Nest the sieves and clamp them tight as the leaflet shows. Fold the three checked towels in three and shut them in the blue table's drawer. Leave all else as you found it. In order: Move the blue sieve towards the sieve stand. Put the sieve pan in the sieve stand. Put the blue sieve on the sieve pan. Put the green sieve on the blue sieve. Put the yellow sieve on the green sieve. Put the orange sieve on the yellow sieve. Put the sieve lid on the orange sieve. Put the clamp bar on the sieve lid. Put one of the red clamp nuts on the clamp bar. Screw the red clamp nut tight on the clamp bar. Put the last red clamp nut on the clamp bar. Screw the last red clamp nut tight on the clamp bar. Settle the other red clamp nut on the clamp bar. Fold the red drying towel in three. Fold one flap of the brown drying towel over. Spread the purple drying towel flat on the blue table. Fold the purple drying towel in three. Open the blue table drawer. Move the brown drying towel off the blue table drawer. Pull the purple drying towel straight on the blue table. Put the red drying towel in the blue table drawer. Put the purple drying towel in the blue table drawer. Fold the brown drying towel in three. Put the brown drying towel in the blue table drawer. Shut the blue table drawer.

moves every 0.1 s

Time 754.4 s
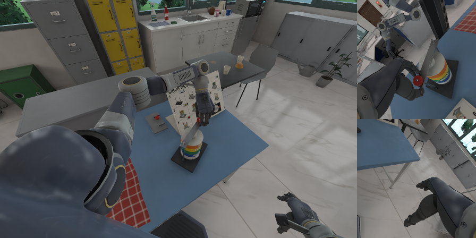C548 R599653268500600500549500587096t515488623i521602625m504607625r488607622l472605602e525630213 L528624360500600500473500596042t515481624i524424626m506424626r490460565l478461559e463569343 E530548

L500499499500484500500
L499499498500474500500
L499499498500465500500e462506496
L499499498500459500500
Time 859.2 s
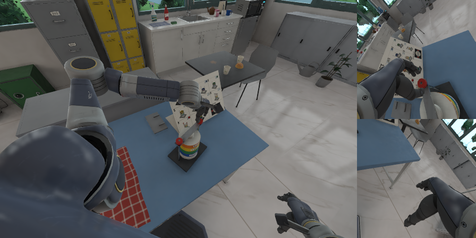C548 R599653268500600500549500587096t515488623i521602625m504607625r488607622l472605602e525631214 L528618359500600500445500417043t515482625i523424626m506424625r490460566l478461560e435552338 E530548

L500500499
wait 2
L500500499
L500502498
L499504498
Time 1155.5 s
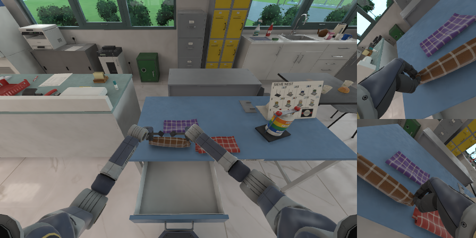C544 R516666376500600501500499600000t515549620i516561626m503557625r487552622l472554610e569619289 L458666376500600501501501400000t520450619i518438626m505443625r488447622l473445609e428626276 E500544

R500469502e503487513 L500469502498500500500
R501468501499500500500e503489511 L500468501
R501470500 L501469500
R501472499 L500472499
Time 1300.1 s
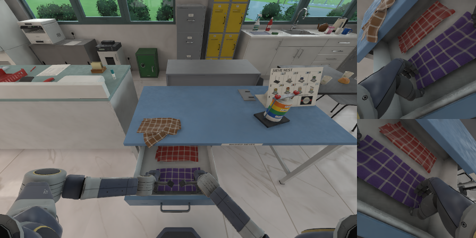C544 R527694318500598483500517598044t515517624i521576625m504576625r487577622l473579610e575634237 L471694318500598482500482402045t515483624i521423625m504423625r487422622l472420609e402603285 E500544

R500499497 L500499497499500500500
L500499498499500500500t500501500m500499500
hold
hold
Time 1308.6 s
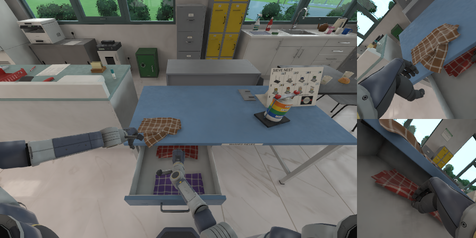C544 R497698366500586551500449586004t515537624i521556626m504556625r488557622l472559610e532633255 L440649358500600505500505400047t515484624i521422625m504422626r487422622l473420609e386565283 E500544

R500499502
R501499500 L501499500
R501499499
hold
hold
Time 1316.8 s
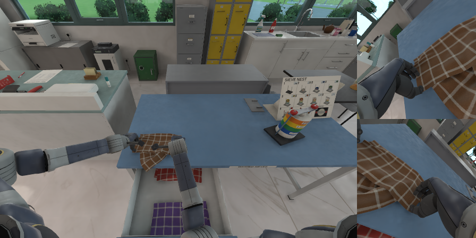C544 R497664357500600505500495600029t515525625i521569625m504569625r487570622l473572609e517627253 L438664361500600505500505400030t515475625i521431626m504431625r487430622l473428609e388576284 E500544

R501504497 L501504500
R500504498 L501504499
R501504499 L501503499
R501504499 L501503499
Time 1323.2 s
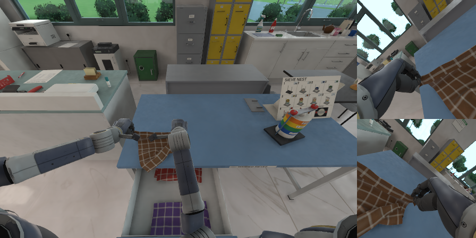C544 R498631363500594533500467594000t516551620i525557625m504557626r488551622l472553609e515626252 L439631363500594534500534406000t517453622i521442626m504449623r487451622l473449610e381572272 E500544

R507458510508500501500e488490510 L506457509508500500500
R508458510508500500500e487489511 L508457509508500500500
R510458510508500500500 L511458509508500500500
R512458510508500500500 L512458510508500500500e503489508
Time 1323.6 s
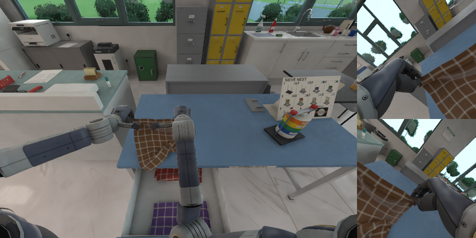C544 R501615368500590543500457590000t516551620i525557625m504557626r488551622l472553609e510621257 L442615368500590543500543410000t517453622i521442626m504449623r487451622l473449610e381566273 E500544

R514458511509500500500 L514458511509500500500e504486511
R516458511509500500500 L515458511509500500500
R516458510508500500500 L515458510508500500500
R515458510508500500500i494480491 L515457510508500500500e508486513
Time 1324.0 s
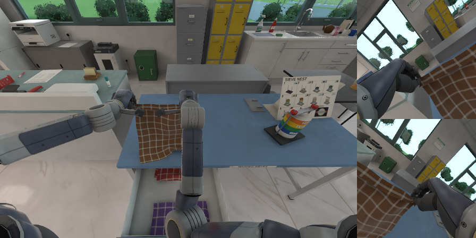C544 R507596373500584554500446584000t516551620i525557625m504557626r488551622l472553609e507616264 L448596373500584554500554416000t517453622i521442626m504449623r487451622l473449610e383560278 E500544

R516458511508500500500 L515458511508500500500e508485513
R517459511508500501500 L516459512508500500500e511485515
R518460512507500501500m501488494r500499500 L519460512507500500500
R519460513507500500500 L520460512506500500500
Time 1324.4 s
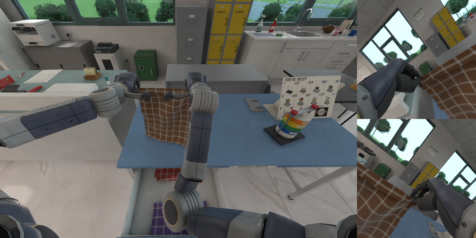C544 R515576380499577564500436577000t516551620i528554625m504557626r488550622l472553609e505609274 L456576380500577564501564423000t517453622i521442626m504449623r487451622l473449610e387553284 E500544

R521461513506500500500e498478524 L520461513506500500500e515485517
R521462513506500500500 L521461513506500500500e517486518
R521461513506500500500 L521461513506500500500e517499520
R521462512506500500500 L521462513506500500500e518501520
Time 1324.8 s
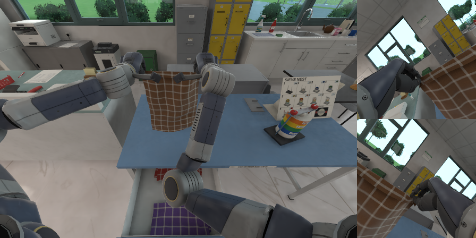C544 R524559386500572570500430572000t516551620i528554625m505557626r488550622l472553609e504600284 L464559386500572570501570428000t517453622i521442626m504449623r487451622l473449610e394549292 E500544

R519465511506500500500 L519466512506500500500
R517471510505500500500 L516470509505500501500
R512479506503500501500 L512478506504500500500
R508487503502500501500 L507486503
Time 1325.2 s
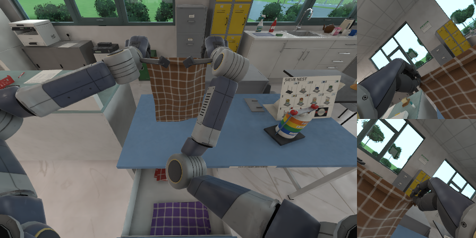C544 R530548391499568574500426568000t516551620i528554625m505557626r488550622l472553609e507592292 L470548390500567574500574433000t517453622i521442626m504449623r487451622l473449610e400546297 E500544

R503493501 L503493500501500500500
R501497499501500500500
hold
hold
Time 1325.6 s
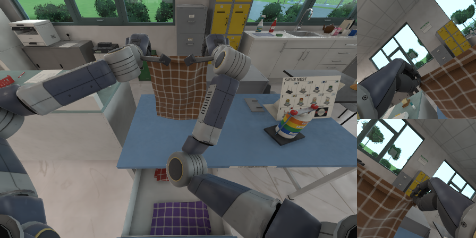C544 R530547391499567574500426567000t516551620i528554625m505557626r488550622l472553609e507592293 L470547391500567574500574433000t517453622i521442626m504449623r487451622l473449610e401545298 E500544

hold
hold
hold
hold
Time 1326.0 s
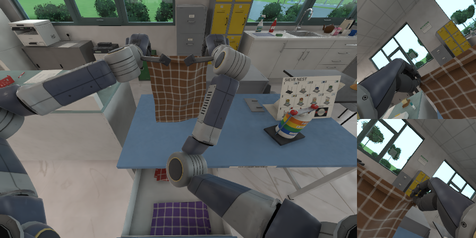C544 R530547391499567574500426567000t516551620i528554625m505557626r488550622l472553609e507592293 L470547391500567574500574433000t517453622i521442626m504449623r487451622l473449610e401546298 E500544

hold
hold
hold
hold
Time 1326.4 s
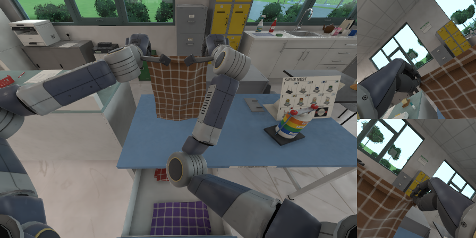C544 R530547391499567574500426567000t516551620i528554625m505557626r488550622l472553609e507592293 L470547391500567574500574433000t517453622i521442626m504449623r487451622l473449610e401546298 E500544

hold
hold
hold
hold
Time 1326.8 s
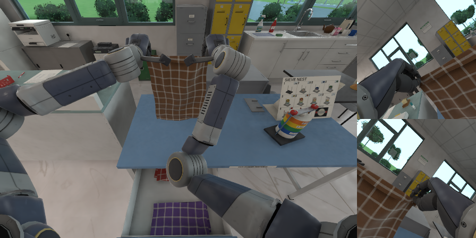C544 R530547391499567574500426567000t516551620i528554625m505557626r488550622l472553609e507592293 L470547391500567574500574433000t517453622i521442626m504449623r487451622l473449610e401546298 E500544

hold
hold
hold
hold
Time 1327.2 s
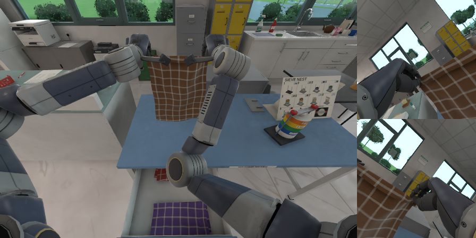C544 R530547391499567574500426567000t516551620i528554625m505557626r488550622l472553609e507592293 L470547391500567574500574433000t517453622i521442626m504449623r487451622l473449610e401546298 E500544

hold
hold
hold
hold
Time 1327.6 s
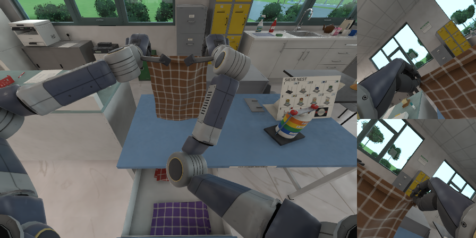C544 R530547391499567574500426567000t516551620i528554625m505557626r488550622l472553609e507592293 L470547391500567574500574433000t517453622i521442626m504449623r487451622l473449610e401546298 E500544

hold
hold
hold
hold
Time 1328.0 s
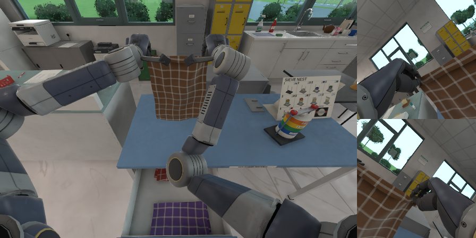C544 R530547391499567574500426567000t516551620i528554625m505557626r488550622l472553609e507592293 L470547391500567574500574433000t517453622i521442626m504449623r487451622l473449610e401546298 E500544

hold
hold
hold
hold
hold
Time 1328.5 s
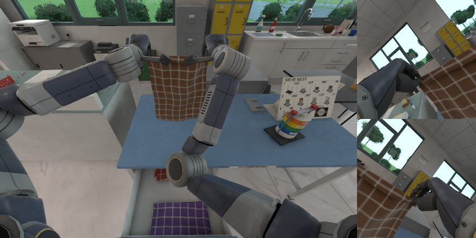C544 R530547391499567574500426567000t516551620i528554625m505557626r488550622l472553609e507592293 L470547391500567574500574433000t517453622i521442626m504449623r487451622l473449610e401546298 E500544

R502501503 L501501503
R502502508501500500500 L502502508501500500500e504502504
R502505516 L502505516502500500500e507505507
R502508524502500500500 L502507524502500500500e510509510
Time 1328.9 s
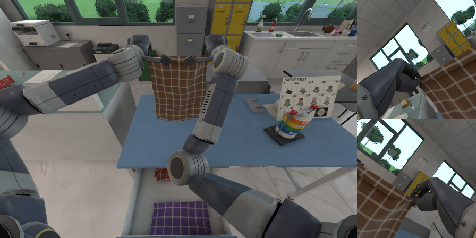C544 R530549395499566575500425566000t516551620i528554625m505557626r488550622l472553609e509592295 L471548395500566575500575434000t517453622i521442626m504449623r487451622l473449610e403546300 E500544

R503509531503500500500 L502509531503500500500e513513513
R503510535503500500500 L502510535503500501500e517513515
R503510535504500500500 L502510535503500500500e517513514
R503510533504500500500 L502509533503500500500e518512513
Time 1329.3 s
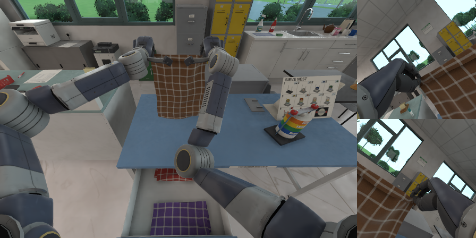C544 R531553410500563577499423563000t516551620i528554625m505557626r488550622l472553609e514591299 L471553410500563577500577437000t517453622i521442626m504449623r487451622l473449610e409551305 E500544

R502509530 L501509530503500500500e518512512
R501508527502500501500 L501508528503500500500e519511512
R501508525503500500500 L501508526
R501509525 L500508524502500500500
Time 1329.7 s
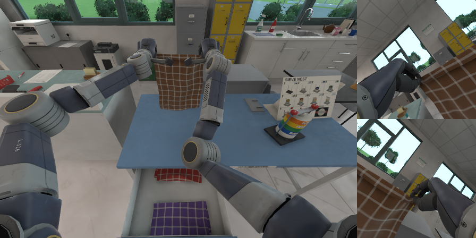C544 R531557423499561579500421561000t516551620i528554625m505557626r488550622l472553609e519588303 L471557423500561579500579439000t517453622i521442626m504449623r487451622l473449610e417555310 E500544

R501509524 L500509524502500500500
R501508522502500501500 L500509523502500500500
R501510519 L501510519
R501510516 L501510515
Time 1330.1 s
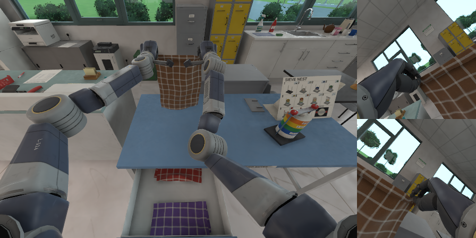C544 R531562434499559581500419559000t516551620i528554625m505557626r488550622l472553609e524585307 L471561434500560580500580440000t517453622i521442626m504449623r487451622l473449610e424560313 E500544

R500511511 L500511510501500500500
R500513506 L500513506
R500514500 L500514501e507507503
R501515495 L500515496
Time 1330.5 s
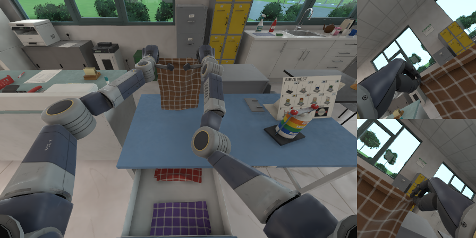C544 R531567438499559581500419559000t516551620i528554625m505557626r488550622l472553609e526585308 L471567438500559581500581441000t517453622i521442626m504449623r487451622l473449610e428563314 E500544

R501516490499500500500 L499515490499500500500
R500517487498500500500 L500516486498500500500
R500518483497500500500 L500517482497500500500
R501518479497500500500 L500518480497500500500
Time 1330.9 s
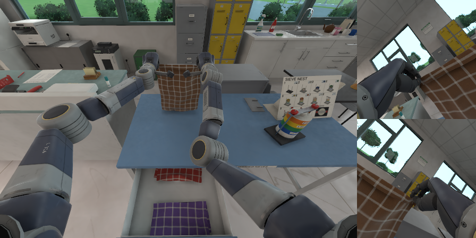C544 R531575433499561579500421561000t516551620i528554625m505557626r488550622l472553609e525592304 L471575433500561579500579439000t517453622i521442626m504449623r487451622l473449610e423567312 E500544

R501519477497500500500 L500519478497500500500
R500521476496500500500e492518484 L501520476496500500500e487507494
R501521475496500500500 L501520474496500500500e486504493
R501519475496500500500 L501519475496500500500e488507493
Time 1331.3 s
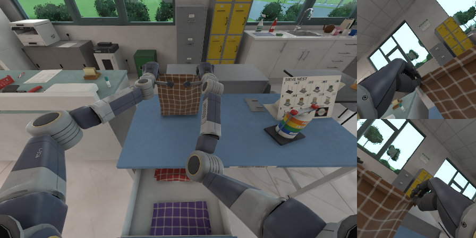C544 R531584423499565576500424565000t516551620i528554625m505557626r488550622l472553609e521602297 L471584423500565576500576435000t517453622i521442626m504449623r487451622l473449610e416571309 E500544

R501512484 L500512485
L500504495
L501500499
hold
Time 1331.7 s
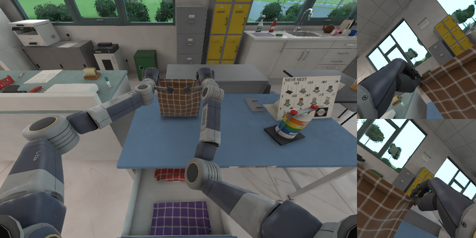C544 R531588419499567574500426567000t516551620i528554625m505557626r488550622l472553609e521605294 L471588419500567574500574433000t517453622i521442626m504449623r487451622l473449610e414573308 E500544

hold
L501498498
hold
hold
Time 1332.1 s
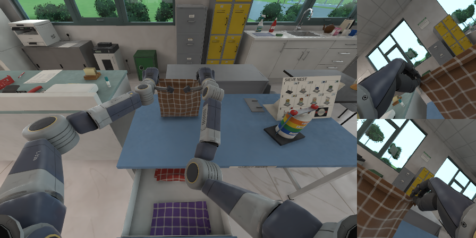C544 R531588419499567574500426567000t516551620i528554625m505557626r488550622l472553609e521605294 L471588419500567574500574433000t517453622i521442626m504449623r487451622l473449610e414573308 E500544

R501509488498500500500 L501508489498500500500
R501518477496500500500 L501517478496500500500
R500521473495500500500 L500521473495500500500e489509492
R500520473496500500500 L500521473495500500500e490506493
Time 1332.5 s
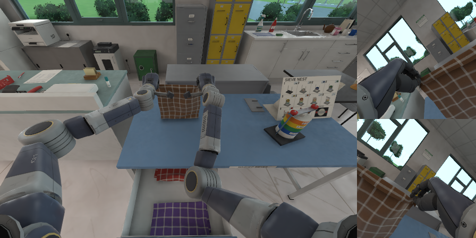C544 R531594412499571571500429571000t516551620i528554625m505557626r488550622l472553609e520611288 L471594412500570571500571430000t517453621i521442626m504449623r487451622l473449610e410575305 E500544

R501521474496500500500 L500522474495500500500e491507493
R501523476495500500500 L501523475495500500500e492511492
R501522476495500500500 L501522475495500500500e494510493
R501522475495500500500 L500522475495500501500e494509493
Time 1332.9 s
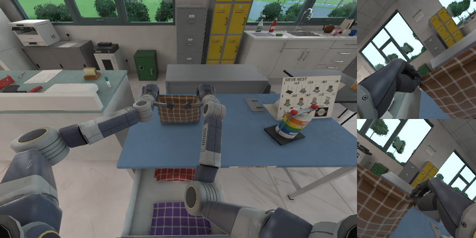C544 R531604401499575566500434575000t516551620i528554625m505557626r488550622l472553609e520618280 L471604401500575566500566425000t517453621i521442626m504449623r487451622l473449610e406579302 E500544

R501522475495500500500 L501522475495500500500e494509493
R500522475494500500500 L501522475495500500500e495509493
R501522475494500500500 L500522476495500500500e495508493
R501522476495500500500 L501522476495500500500
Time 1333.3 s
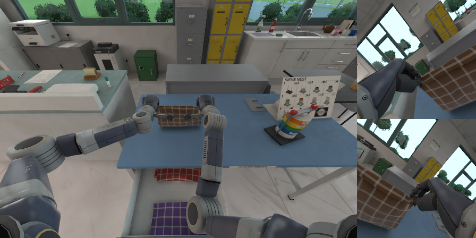C544 R531614390499580560500440580000t516551620i528554625m505557626r488550622l472553609e522624271 L471614390500580560500560420000t517453621i521442626m504449623r487451622l473449610e403583298 E500544

R501523476495500500500 L501522475494500500500
R501523476494500500500 L501522475494500501500
R501523475494500500500 L501522476494500500500
R501522476494500500500 L501523476494500500500e496507493
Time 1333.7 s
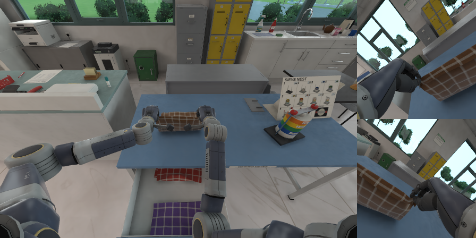C544 R531625380499585553500447585000t516552620i528554625m505557626r488550622l472553609e526629261 L471624380500585553500553415000t517452621i521442626m504449623r487451622l473449610e401588294 E500544

R500522476493500500500 L500523476494500500500e497505494
R500523476493500500500 L500523476493500500500
R501523476493500500500 L501522476493500500500
R501523477494500500500 L501522477494500501500
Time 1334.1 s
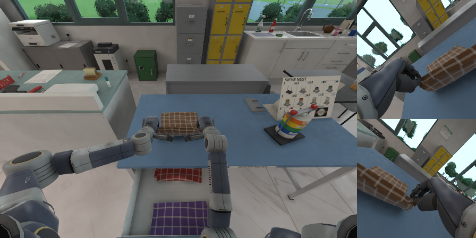C544 R531635370500589545500455589000t516552620i528554625m505557626r488550622l472553609e532633253 L471635369500589545501545411000t517452621i521442626m504449623r487451622l473449610e399592291 E500544

R501522477494500500500e513506483 L501522477494500501500
R501521478493500500500 L500521478493500500500
R500519479494500500500 L500519479493500500500e498504495
R500519480494500500500 L501518481494500500500e499504496
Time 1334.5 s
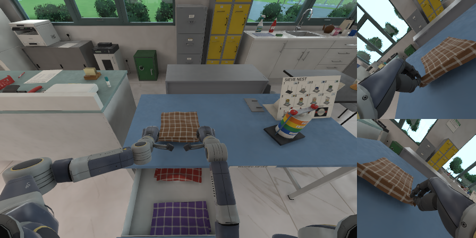C544 R531645360500593536500464593000t516552620i528554625m505557626r488550622l472553609e540636245 L471644360500593536500536407000t517452621i521441626m504449623r487451622l473449610e398595288 E500544

R501518482494500500500 L501518482495500500500e499505496
R501517483495500500500 L500517482495500500500e499505495
R500514484495500500500 L500514484495500500500e500504496
R500512486496500500500 L501512486496500500500e500503497
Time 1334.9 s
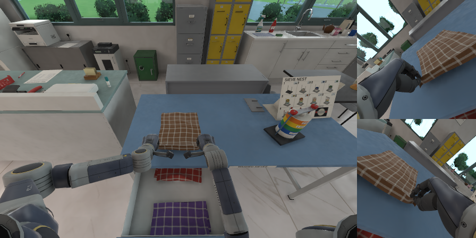C544 R532652353500596529500471596000t516552620i528554625m505557626r488550622l472553609e548637241 L471652352500596529500529404000t517452621i521441626m504449623r487451622l473449610e398597285 E500544

R500509490497500500500 L501508490497500500500
R501506493498500500500 L500505494
hold
R500500498
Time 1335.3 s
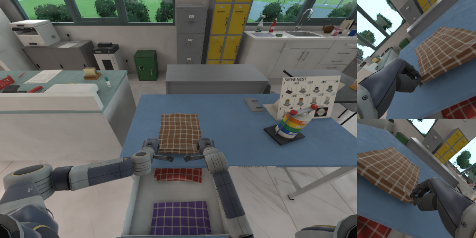C544 R532655350500597526500474597000t516552620i528554625m505557626r488550622l472553609e552637239 L471655349500597526501526403000t517452621i521441626m504449623r487451622l473449610e398598285 E500544

hold
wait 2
R500500497499500500500 L501500497499500500500
R500502495 L501502495
R500504492497500500500 L500504491497500500500
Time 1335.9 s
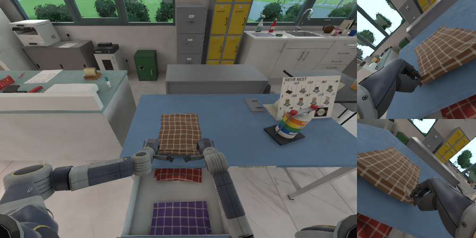C544 R531656349500597525500475597000t516552620i528554625m505557626r488550622l472553609e552637239 L471655349500597525501525403000t517452621i521441626m504449623r487451622l473449610e398598284 E500544

R501505488496500500500 L500505488496500500500
R501506486495500500500 L500506486495500500500
R500506485495500500500 L501506485495500501500
R500506486495500500500 L501506486495500501500
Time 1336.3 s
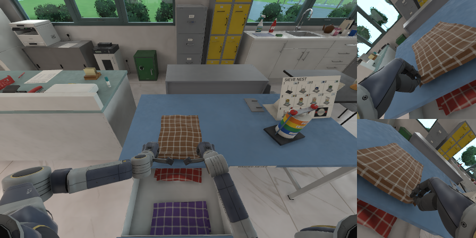C544 R531658343500598518500482598000t516552620i528554625m505557626r488550622l472553609e557637238 L471658343500598518501518402000t517452621i521441626m503449623r487451622l473449610e397599283 E500544

R501506488496500500500 L501505488495500500500e499498501
R501506490497500500500 L500505491496500500500e499498501
R500505493497500500500 L500506494498500500500
R500506497 L500507496
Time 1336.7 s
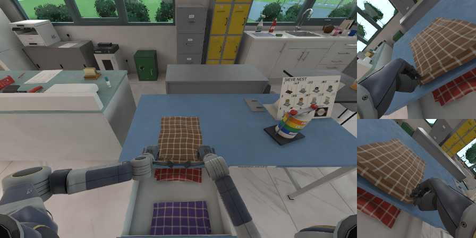C544 R531661339500599513500487599000t516552620i528554625m505557626r488550622l472553609e560637237 L471661339500599513501513401000t517452621i521441626m503449623r487451622l473449610e397599283 E500544

R500508500499500500500 L500507499499500500500
R500508502 L500508502
R501508503499500500500 L500508503499500500500
R501506503 L500506503
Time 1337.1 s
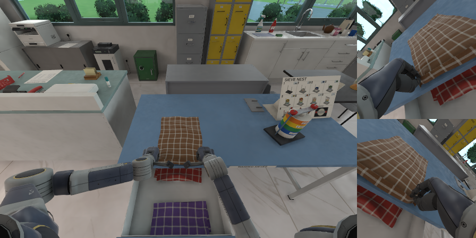C544 R531665340500599511500489599000t516552620i528554625m505557626r488550622l472553609e559637237 L471665340500599511501511401000t517452621i521441626m503449623r487451622l473449610e398600283 E500544

R500505502 L500505503499500500500
R501504501500500500500 L501504502
R501502501
hold
